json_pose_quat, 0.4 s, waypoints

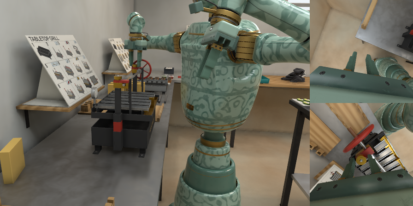R 316 -284 329, 1 1 -100, -54 84 0, 38. L 400 431 391, 37 0 -93, -32 -94 -13, 28. Base. Camera 769 944 484, -41 -87 -27, -91 41 3
{"right": {"position": [0.316, -0.284, 0.329], "rotation": [0.008, -0.283, 0.959, 0.002], "gripper": 0.038}, "left": {"position": [0.400, 0.431, 0.391], "rotation": [0.033, -0.966, 0.174, -0.186], "gripper": 0.028}, "base": [0.000, 0.000, 0.000]}

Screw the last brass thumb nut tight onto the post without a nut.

{"right": {"rotation": [0.006, -0.313, 0.950, 0.002]}}
